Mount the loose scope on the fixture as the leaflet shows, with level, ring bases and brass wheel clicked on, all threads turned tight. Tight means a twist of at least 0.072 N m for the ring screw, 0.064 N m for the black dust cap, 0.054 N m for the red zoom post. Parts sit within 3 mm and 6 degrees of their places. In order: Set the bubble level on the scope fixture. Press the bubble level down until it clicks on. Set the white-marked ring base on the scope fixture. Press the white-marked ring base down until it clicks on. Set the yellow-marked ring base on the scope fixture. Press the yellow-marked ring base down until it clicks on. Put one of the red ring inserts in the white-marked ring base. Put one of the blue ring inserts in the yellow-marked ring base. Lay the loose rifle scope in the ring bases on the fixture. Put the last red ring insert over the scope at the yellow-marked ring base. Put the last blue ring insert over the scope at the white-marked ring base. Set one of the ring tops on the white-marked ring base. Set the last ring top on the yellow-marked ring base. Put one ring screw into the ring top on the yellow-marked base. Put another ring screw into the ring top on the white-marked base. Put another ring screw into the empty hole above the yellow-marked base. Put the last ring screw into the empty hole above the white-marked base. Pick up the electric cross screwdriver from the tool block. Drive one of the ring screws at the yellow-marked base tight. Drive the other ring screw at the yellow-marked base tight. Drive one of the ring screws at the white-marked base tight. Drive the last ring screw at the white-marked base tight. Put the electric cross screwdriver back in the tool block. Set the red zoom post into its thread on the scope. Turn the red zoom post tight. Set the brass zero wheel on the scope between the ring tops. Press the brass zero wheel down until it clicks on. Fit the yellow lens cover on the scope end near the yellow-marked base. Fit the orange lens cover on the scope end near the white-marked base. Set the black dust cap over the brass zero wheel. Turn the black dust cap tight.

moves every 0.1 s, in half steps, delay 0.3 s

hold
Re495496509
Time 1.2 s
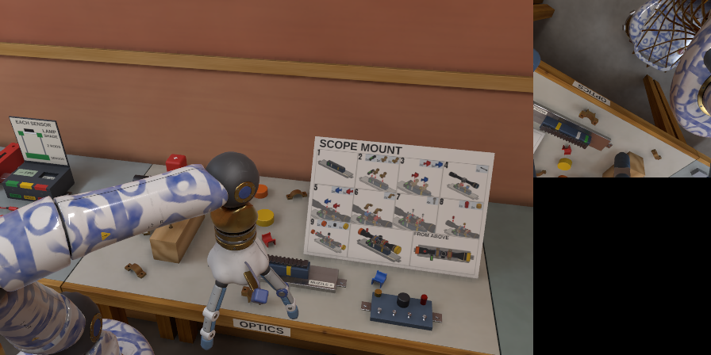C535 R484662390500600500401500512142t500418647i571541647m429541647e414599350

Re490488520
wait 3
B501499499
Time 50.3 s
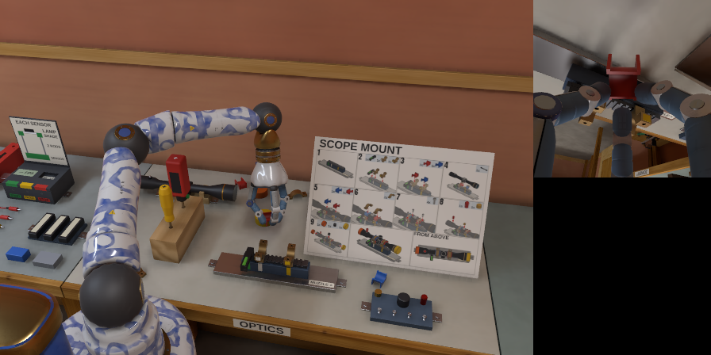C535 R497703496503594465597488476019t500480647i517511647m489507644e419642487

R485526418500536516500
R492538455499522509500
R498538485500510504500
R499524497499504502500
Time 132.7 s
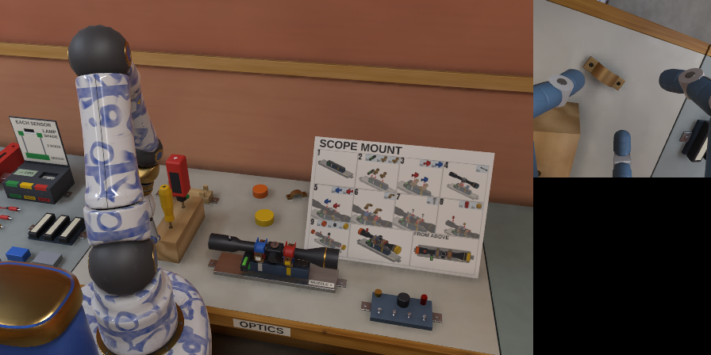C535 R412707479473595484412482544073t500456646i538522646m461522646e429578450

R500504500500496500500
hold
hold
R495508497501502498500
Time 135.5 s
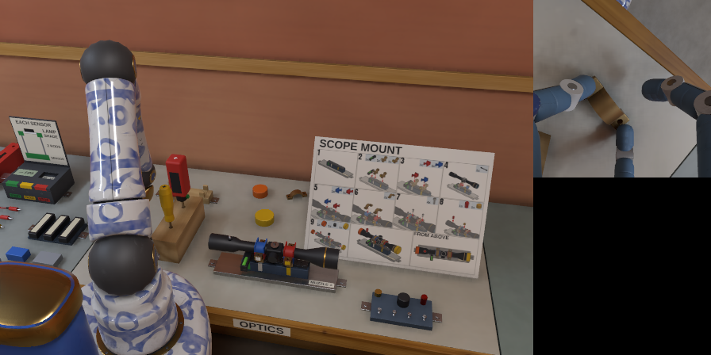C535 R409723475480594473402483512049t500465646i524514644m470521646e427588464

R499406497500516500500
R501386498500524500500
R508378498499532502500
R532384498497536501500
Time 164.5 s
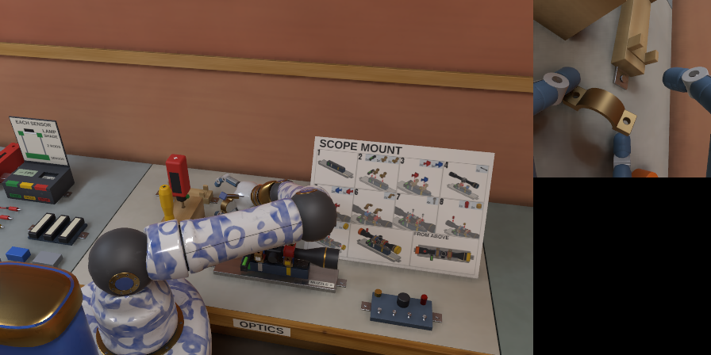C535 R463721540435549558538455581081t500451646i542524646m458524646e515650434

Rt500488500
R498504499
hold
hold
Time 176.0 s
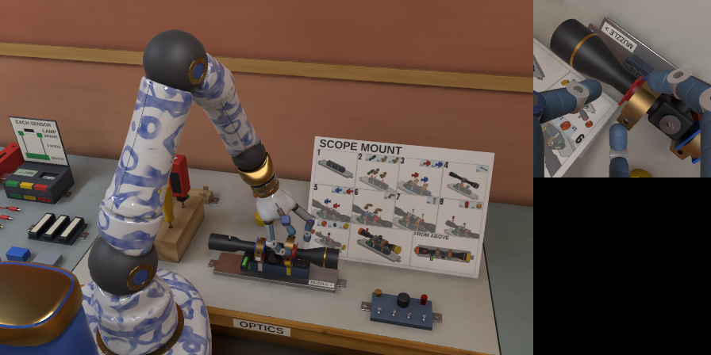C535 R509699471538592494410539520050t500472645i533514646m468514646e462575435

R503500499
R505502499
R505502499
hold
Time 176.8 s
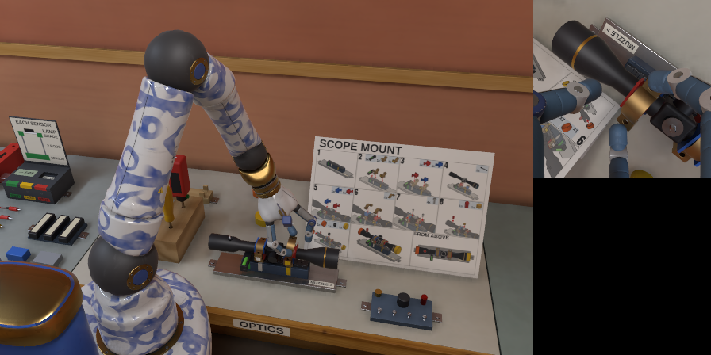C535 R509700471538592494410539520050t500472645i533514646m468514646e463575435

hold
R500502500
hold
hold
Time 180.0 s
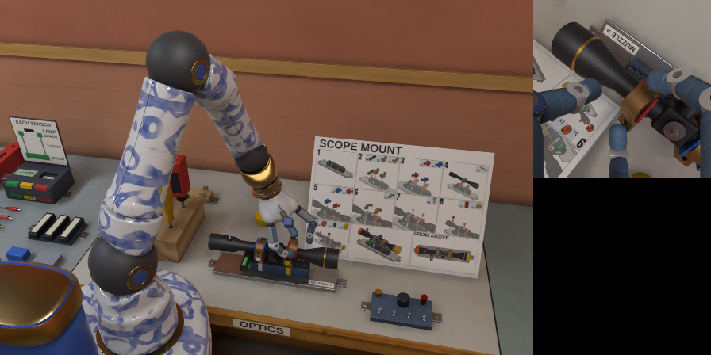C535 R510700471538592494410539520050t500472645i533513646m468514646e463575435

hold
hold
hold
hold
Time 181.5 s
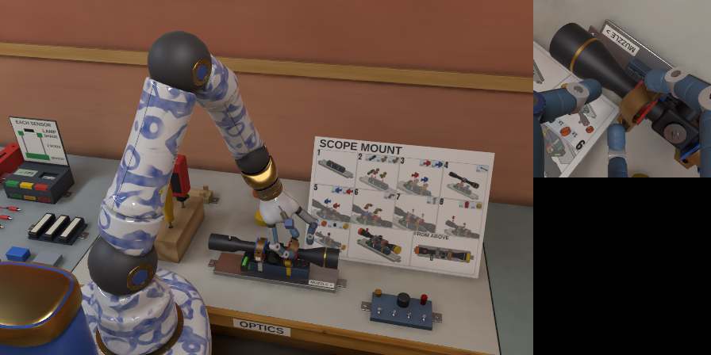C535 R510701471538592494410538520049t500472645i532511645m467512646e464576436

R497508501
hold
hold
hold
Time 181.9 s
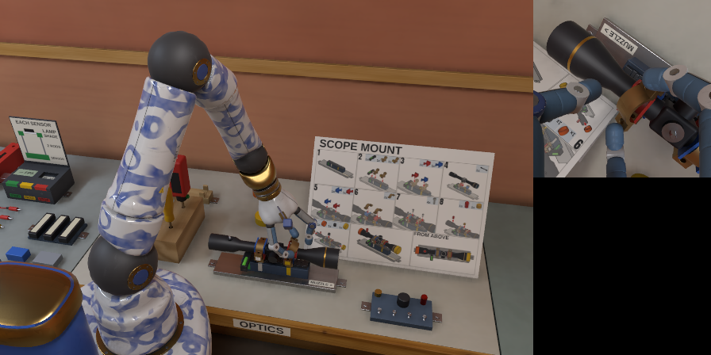C535 R509702471538592494410539520048t500472645i533509644m467510645e464576436

hold
hold
R507506500
R514506497
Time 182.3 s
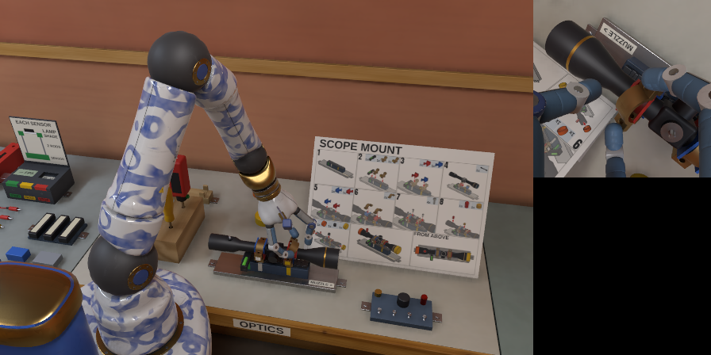C535 R509702471538592494410539520048t500472645i533508644m467509645e464576436

R514508497
R508510498
R500508500
R495508501
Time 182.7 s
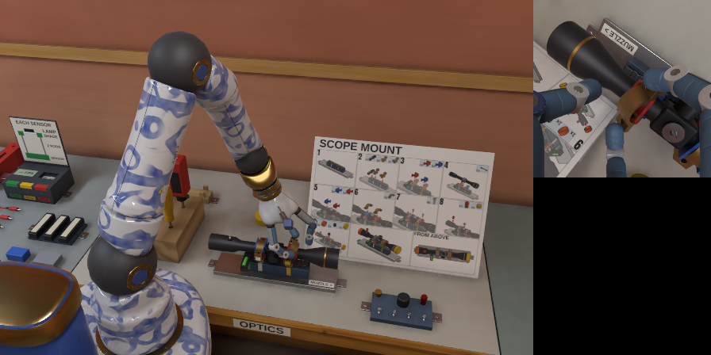C535 R510702471538592494410538520048t500472645i533509644m467510645e464576436

R495508501
R495508501
R492510502
hold
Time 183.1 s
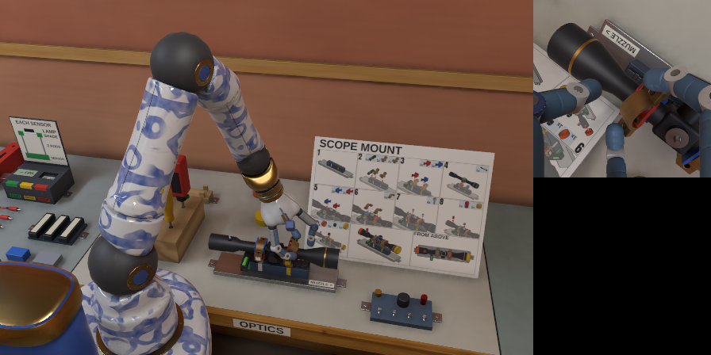C535 R511702471538592494410538520049t500472645i533510645m467510645e464576437

R495510501
hold
hold
Rt500496502i503505503m497506503
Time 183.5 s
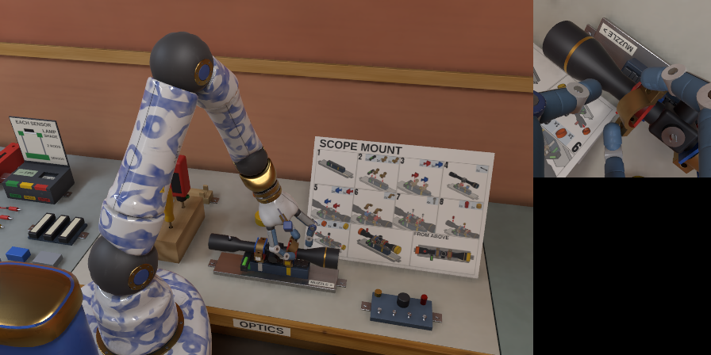C535 R510703471538592494410539520048t500472645i533507644m467508645e464576437

Rt500493502i507507504m492509504
R500500500t500488501i514511503m486513503
Rt500485500i519513501m481516501
Rt500487500i515509499m482515499
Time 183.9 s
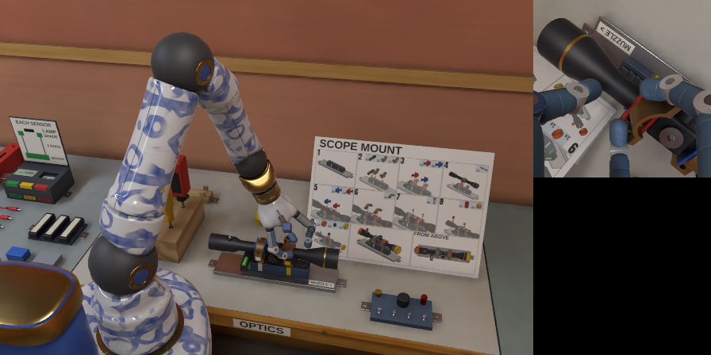C535 R509704471538592494410539520038t500471645i524512644m476510644e464577438

Ri507503499m493504499
Ri500499499m501498499
hold
Rm503497500
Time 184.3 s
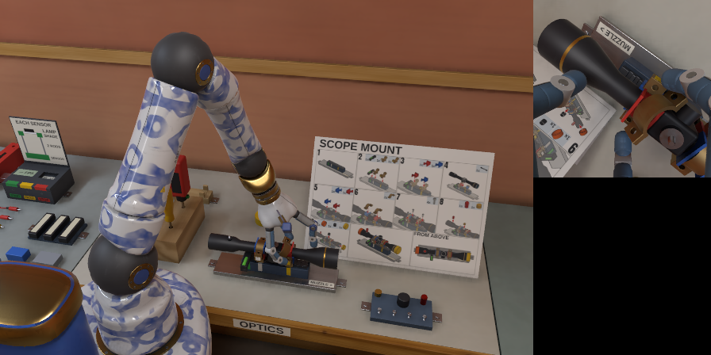C535 R509704471538592494410539520074t500457646i539524647m460524647e464577438

R503498499
hold
R505498499
hold
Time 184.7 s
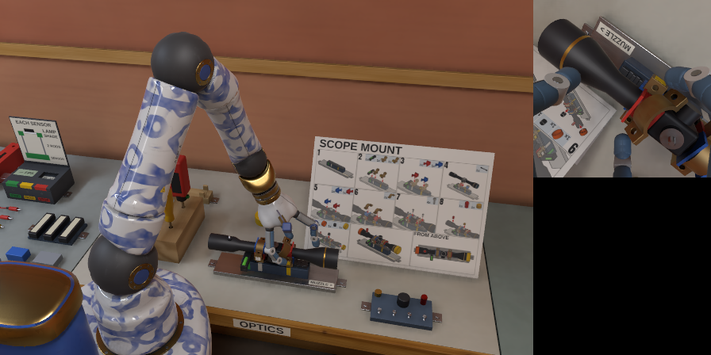C535 R509704471538592494410539520081t500452646i542524646m458525646e464577438

R503498499
R503498499
R503498499
R503498499
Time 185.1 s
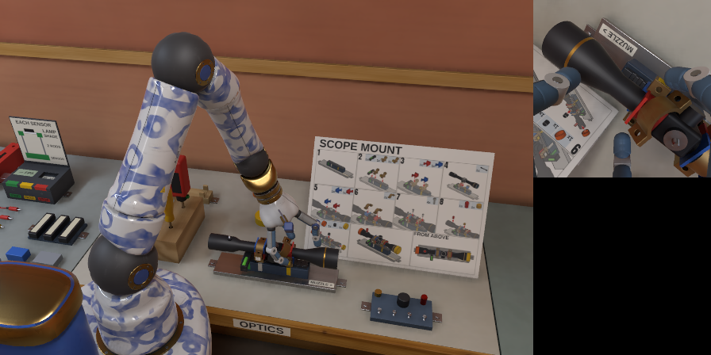C535 R510704471538592494410539520080t500452646i542524646m458524646e465577438

R503498499
hold
hold
hold
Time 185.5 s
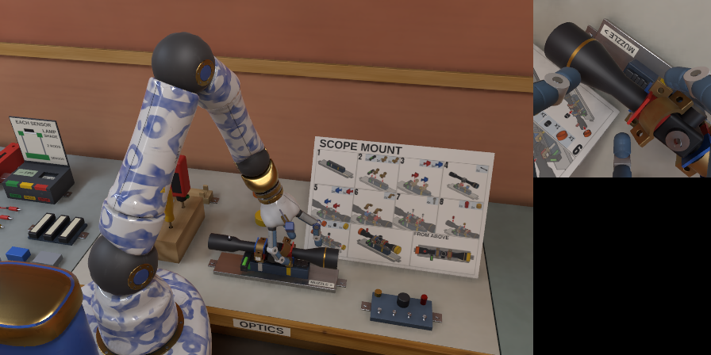C535 R511703471538592494410539520080t500452646i542524646m458524646e465577437

R501486498
R500472496501502503500
R502472492503510518500
R504478490509518536500
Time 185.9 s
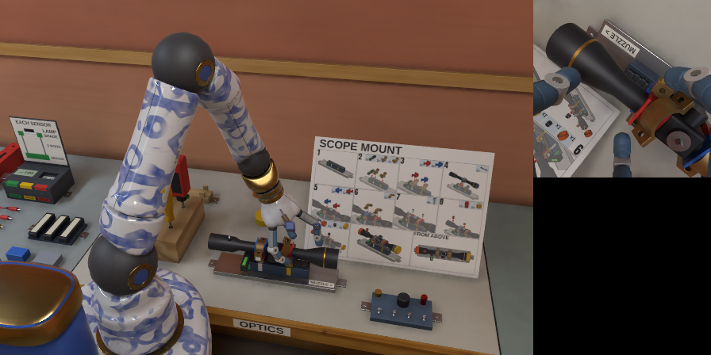C535 R511703471538592494410539520080t500452646i542524646m458524646e465577437

R507484488513526552500e559510438
R506488487515530560500e577524435
R505490489518532567500e586536440
R506492490518532567500e587544445
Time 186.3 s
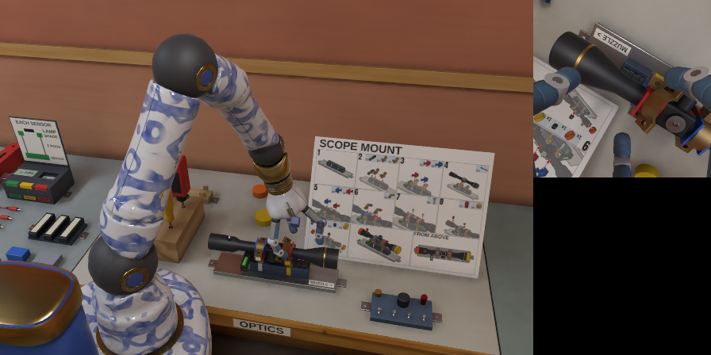C535 R511698470526596494408527527080t500452646i542524646m458524646e467575430

R505492491518532567500
R504494490518534567500
R502494489518534567500
R500496488518534567500
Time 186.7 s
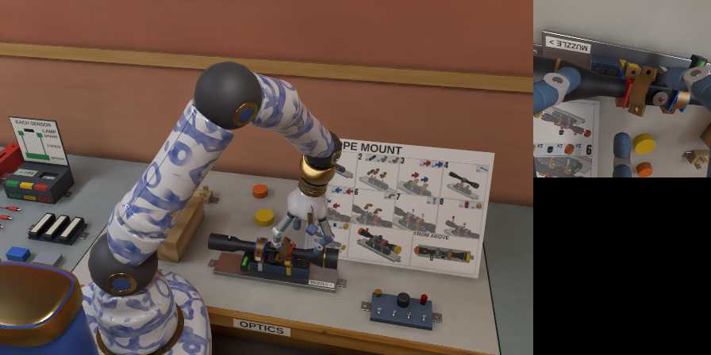C535 R511696467476597505417477551080t500452646i542524646m458524646e483581418

R497498489516534566500
R494500491516532566500
R490502494517532564500
R489504495515530560500
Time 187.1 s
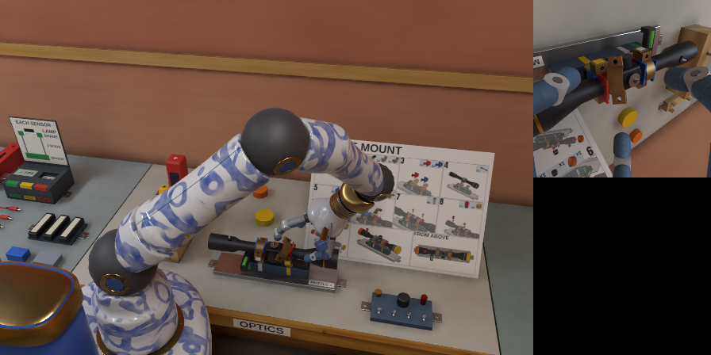C535 R510694466442578524447442562080t500452646i542524646m458524646e499594408

R488504497511524547500
R491504499508516533500
R494502499504508516500
R498500499
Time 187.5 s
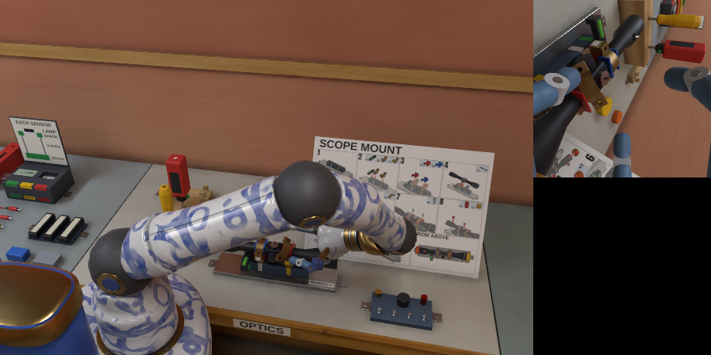C535 R507693466422539549498421561080t500452646i542524646m458524646e510611399

hold
R499500502500500500500
hold
hold
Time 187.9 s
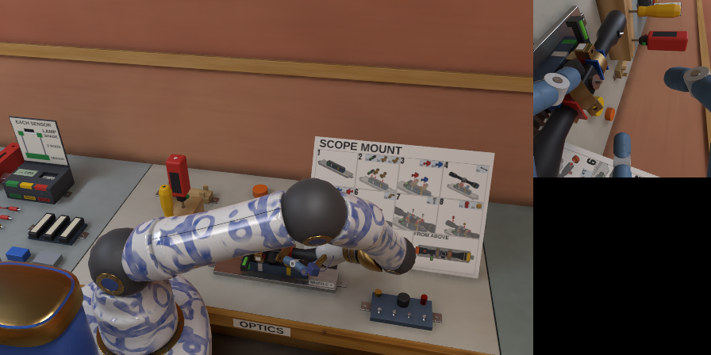C535 R506693466421529554510419558080t500452646i542524646m458524646e512617395

hold
R498500499
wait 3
R497508505
R491518511500502500500
R486530515
R483536516
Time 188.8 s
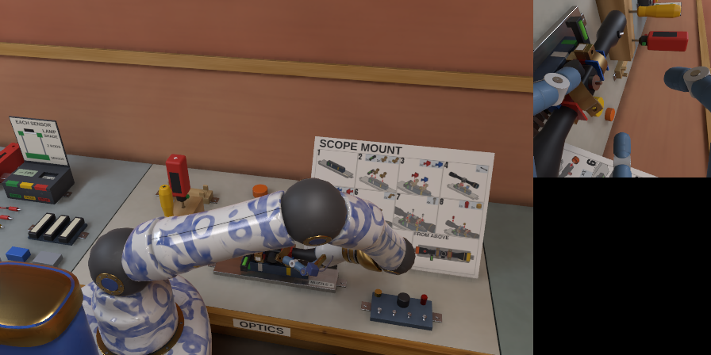C535 R505693466421529554510419558080t500452646i542524646m458524646e512617395

R485532512
R488524509
R493514503
hold
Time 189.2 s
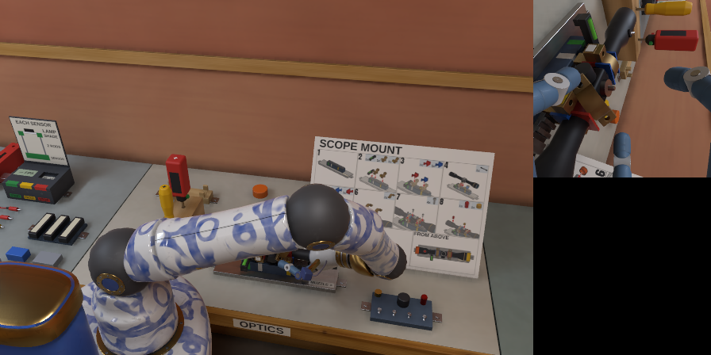C535 R502700469421529554511419558080t500452646i542524646m458524646e514620396

R500500500
hold
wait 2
Rt500506500i495497500m505497500
Rt500511500i490494500m510494500
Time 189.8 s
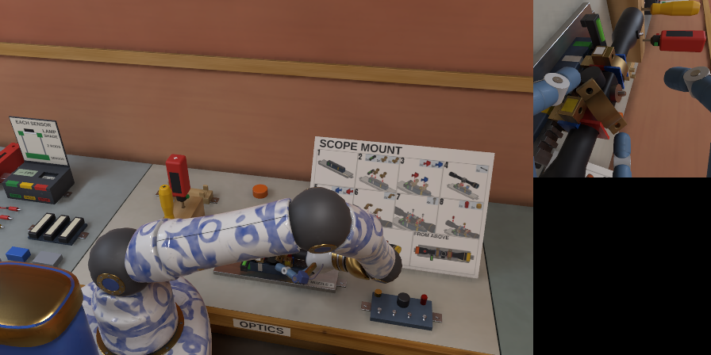C535 R501702470421529554510419558080t500452646i542524646m458524646e514622397

Rt500512500i490494500m510494500
Ri490494500m510494500
Rt500502499i499499499m503497499
Rt500505498i497498499m506493498
Rt500507498i496498498m508491497
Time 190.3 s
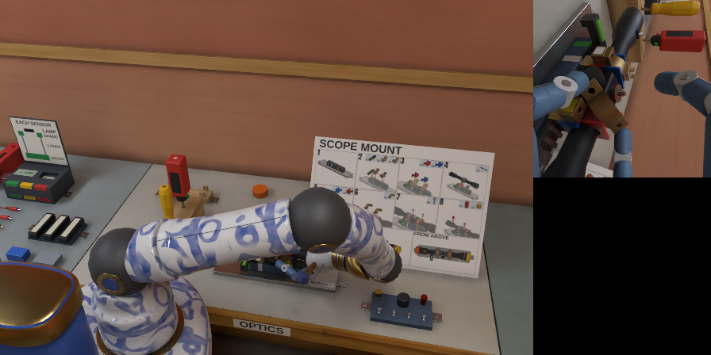C535 R501702470421529554510419558064t500460647i533519646m464522647e514622397

hold
Rt500510499i495497499m509491498
Rm509490498
Rt500510498
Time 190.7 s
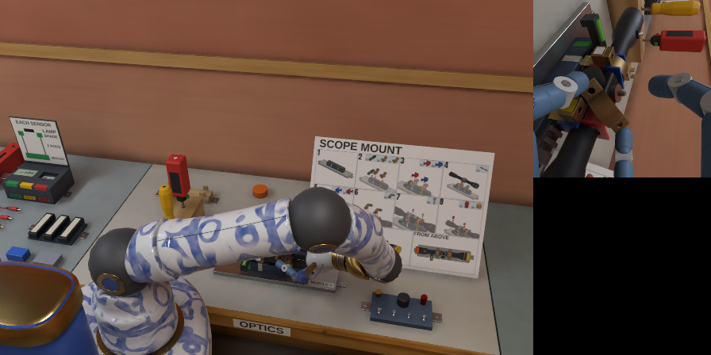C535 R501702470421529554510419558060t500459646i529516645m466522646e514622397

hold
hold
hold
Rm509492497
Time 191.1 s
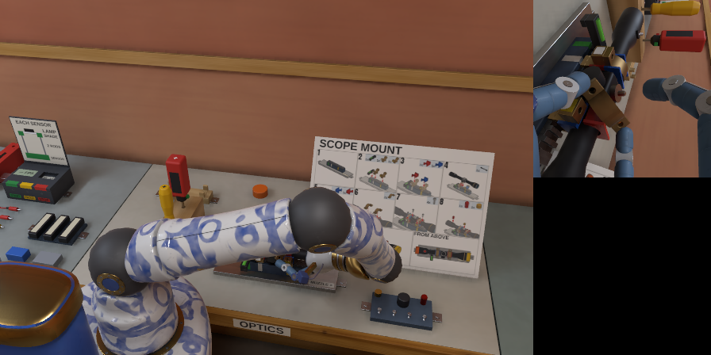C535 R501702470421529554510419558056t500460647i525514644m466522647e514622397

hold
hold
hold
hold
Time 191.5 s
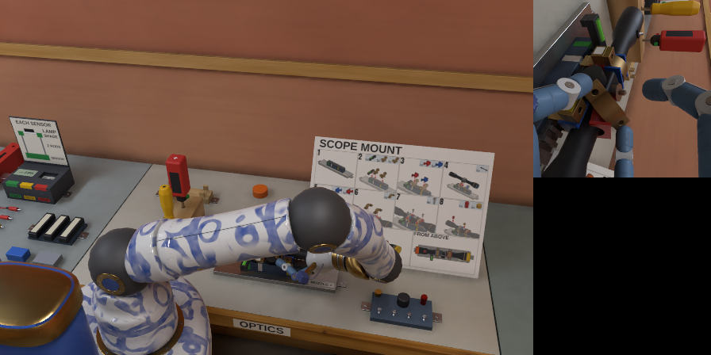C535 R501702470421529554510419558054t500463646i525514644m468522647e514622397

hold
R499496497
R499494495
R500492493
R501490491
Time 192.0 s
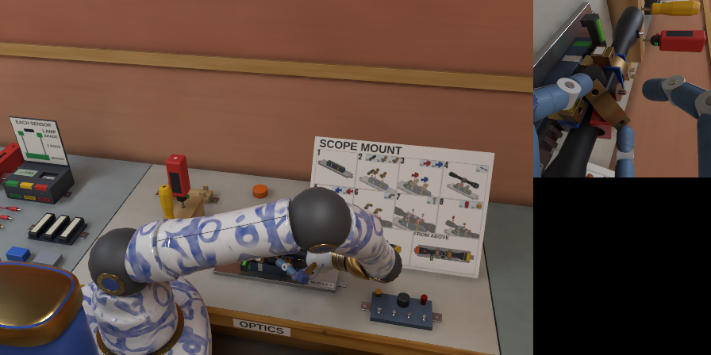C535 R501702470421529554510419558053t500463646i525514644m468522646e514622397

R501484491m507490498
R499478490
R501476491
R501478491
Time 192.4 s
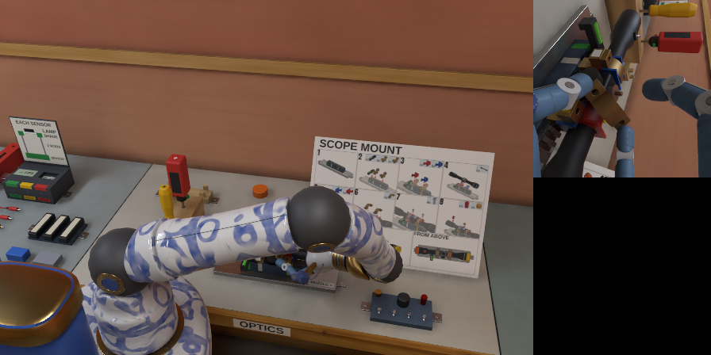C535 R501701468421529555511419558053t500463646i525514644m468522646e514621396

R501488494
hold
hold
hold
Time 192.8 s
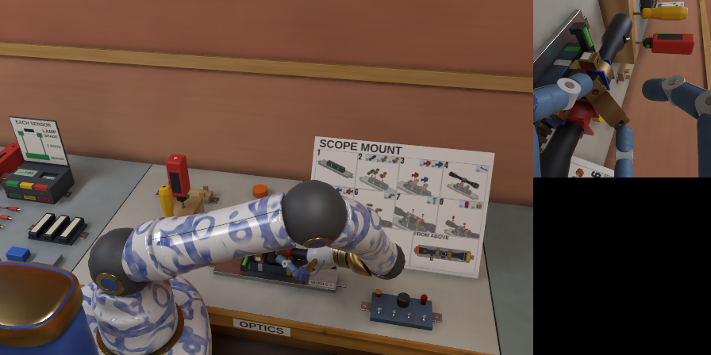C535 R501697467422529555510419558054t500463646i525514644m468522647e512617395

R499496506490500494500
R499494513477500484500
R499494521466500472500
R498496522459500468500
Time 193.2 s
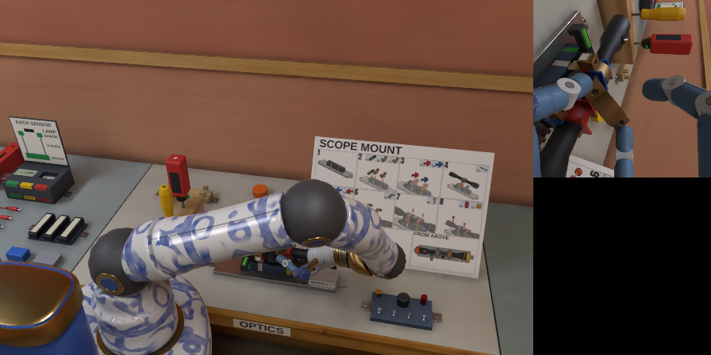C535 R502696466421529555511419558054t500463646i525514644m468522647e512617394

R498500522456500464500
R497502520456500464500
R497504517462500470500
R499506513471500478500
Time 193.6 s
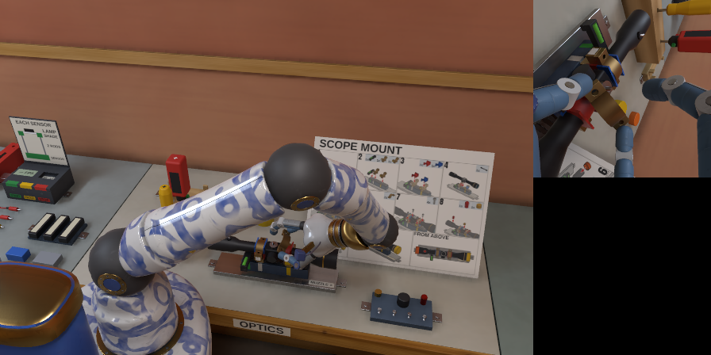C535 R502696469429553545498434575054t500463646i525514644m468522647e505603403

R499506509484500488500
hold
R500500500
hold
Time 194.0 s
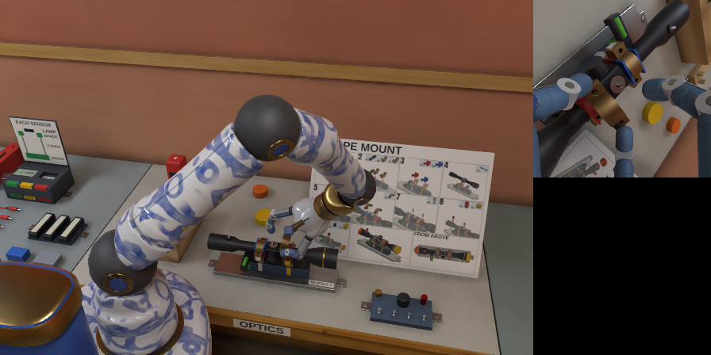C535 R502698472443578527486458590054t500463646i525514644m468522647e496592415

hold
R501504498501500498500
R502510497
R502512497
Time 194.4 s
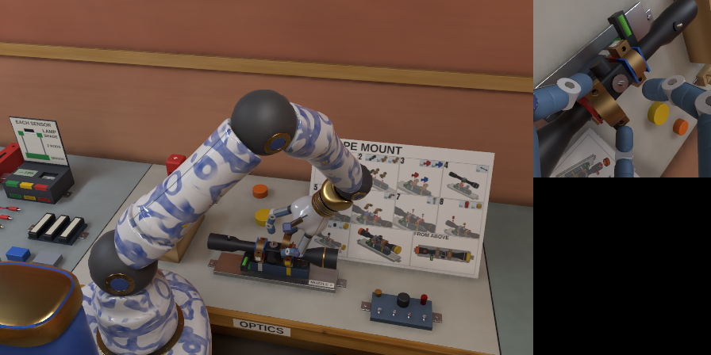C535 R502698472445579525485461591054t500463646i525514644m468522647e495591416

R503510499
R504504500
R505502499
R505500499
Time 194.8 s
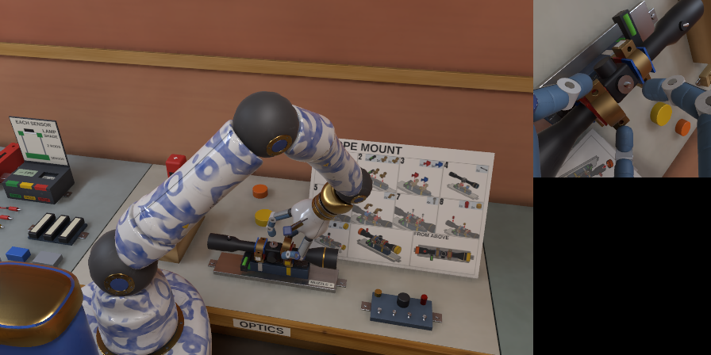C535 R502700472445579526485460590054t500463646i525514644m468522647e496592416

R505500499
R505500499
R505500499
hold
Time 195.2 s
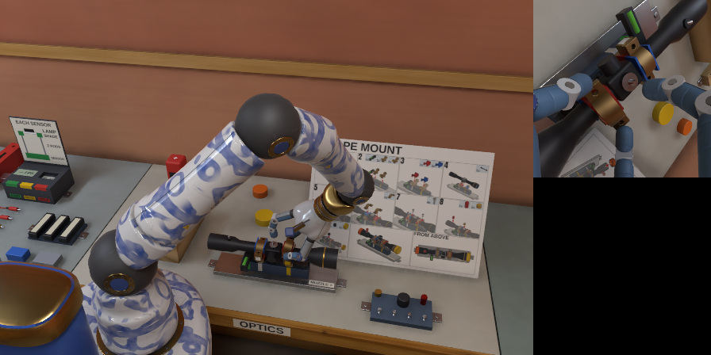C535 R503700472445580526485460590054t500463646i525514644m468522647e497593416

Rt500506499m509491497
R500500500
hold
hold
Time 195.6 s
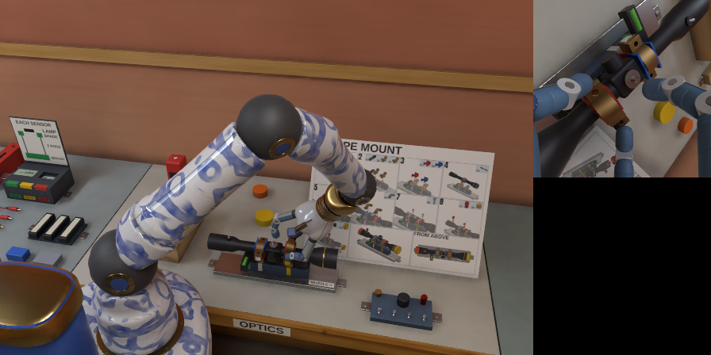C535 R504700472445580526485460590054t500463646i525514644m468522647e497593416

R500500500499502497500
R499500502500502493500
R497500501498502487500
R497500501497500486500
R495500501497500486500
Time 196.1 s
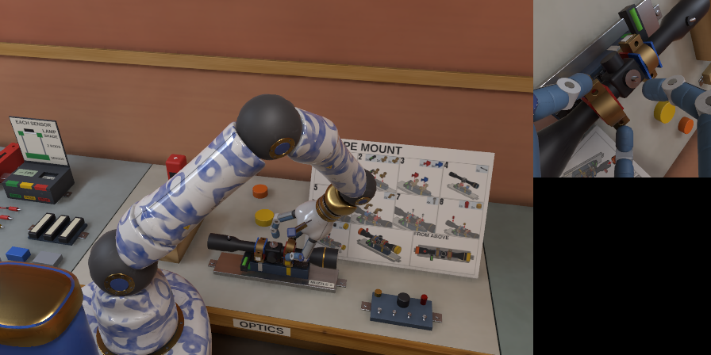C535 R504701472446580526485460591054t500462646i525514644m468522647e497593416

R497500501497500486500
R497502501497500489500
R497504501497500489500
R497504501498500492500
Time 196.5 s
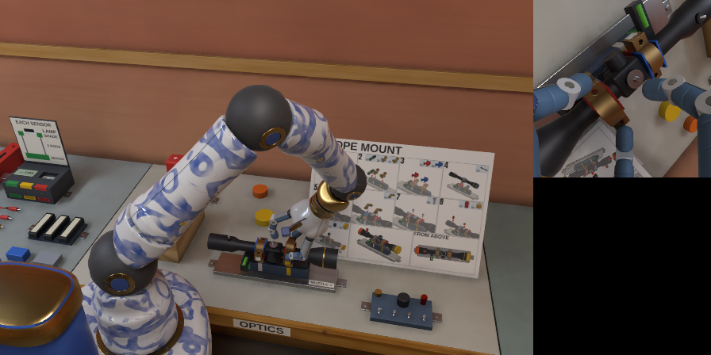C535 R504701472454585525482463591054t500462646i525514644m468522647e493589417

R497504501499500495500
hold
R500500500499500497500
hold
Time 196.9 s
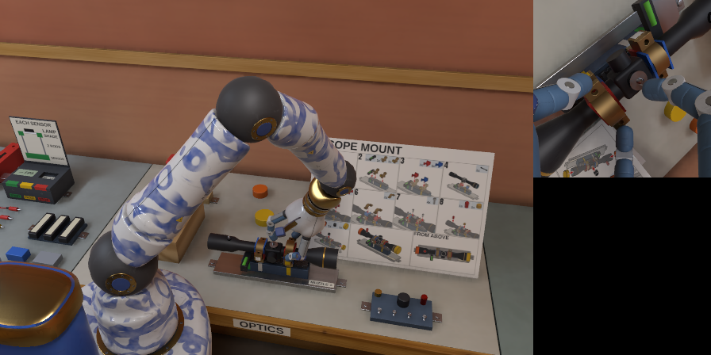C535 R504702472460589523479466592054t500462646i525514644m468522647e490586418

hold
R499502502499500502500
R499506502500500504500
R500506500
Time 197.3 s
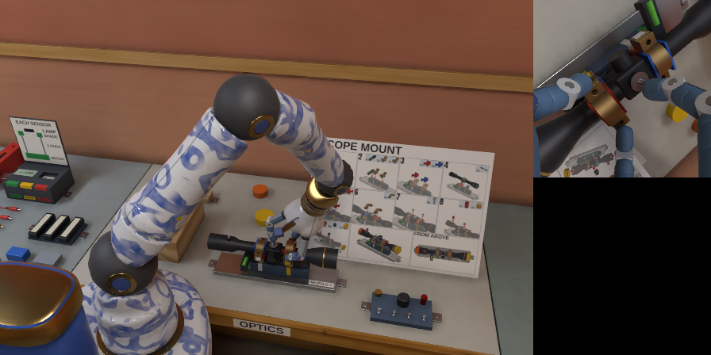C535 R503702472462590523479467592054t500462646i525514644m468522647e489586418

R500506500501500505500
R500506500
R500506500501500503500
R500502500501500503500
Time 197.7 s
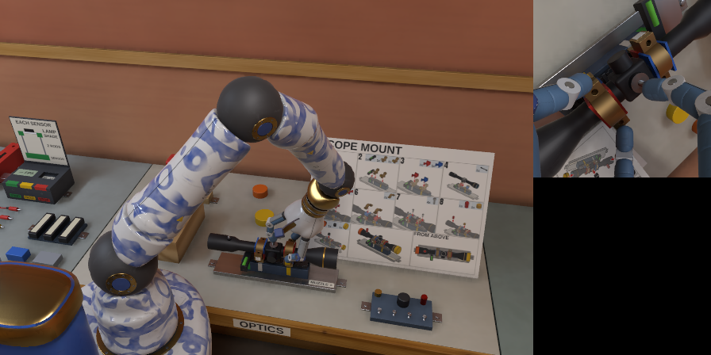C535 R503703472460589523479467592054t500462646i525514644m468522647e490587418

hold
hold
Rt500505499m506493498
Rt500502500m502498499
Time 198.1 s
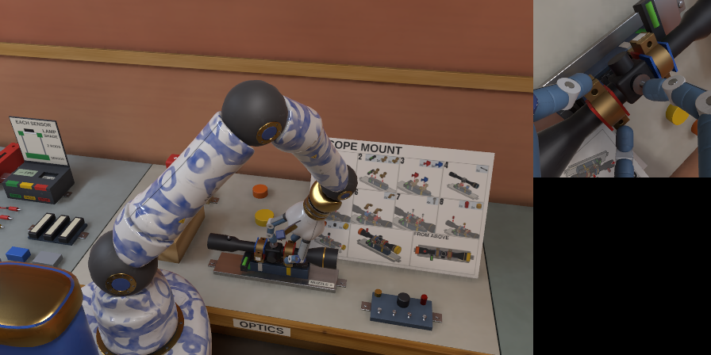C535 R503704472458588523480466592054t500462646i525514644m468522647e492588418

Rt500499500m499500500
Rt500499500i501501500m499501500
Rt500498500i502501500m498501500
Rt500498500i503502500m497502500
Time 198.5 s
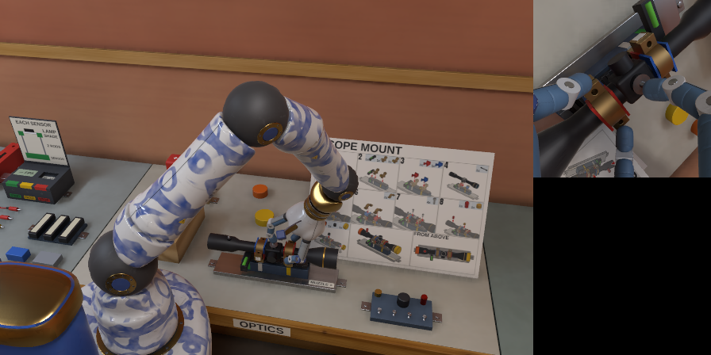C535 R503704472457587523480466592054t500462646i525514644m468522647e492589418

Rt500496500i504502500m496502500
Rm498501500
Rt500498500i506503501m498500500
Ri507504502m499499500
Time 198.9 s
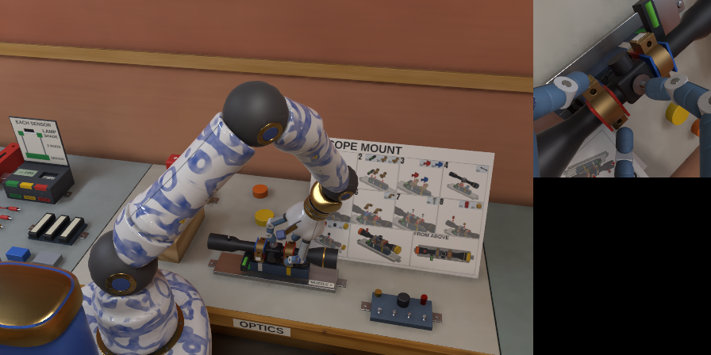C535 R503704472457587523480466592059t500459646i527516644m466523647e492589418

Ri507504502
Rm499499500
Rm499499500
hold
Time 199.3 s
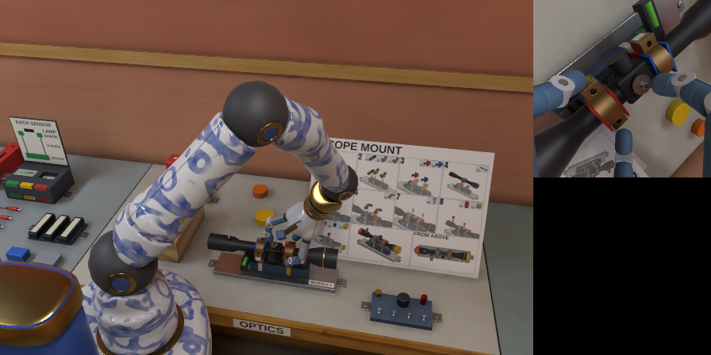C535 R503704472458587523480466592067t500457646i533519646m464523647e492589418

R497498501i501501500
hold
hold
hold
R500486500t500503500i498499500m502498500
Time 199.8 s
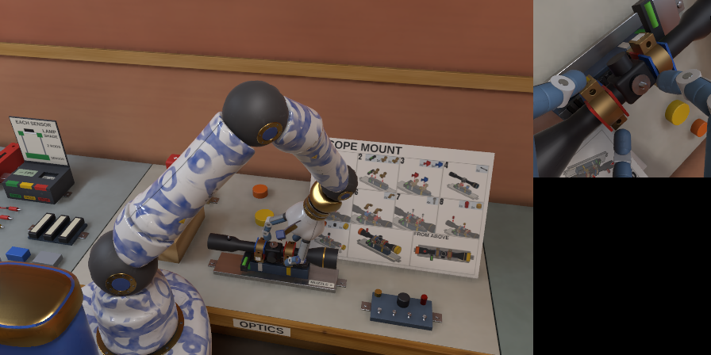C535 R503704472458587523480466592069t500457646i537521646m463522647e492589418

R500472500t500508500i493496500m507496500
R501464498499498497500t500512500i490494500m510494500
R508462495498498496500t500512500i490494500m511494500
R531466479495496492500t500512500i490494500m511494500
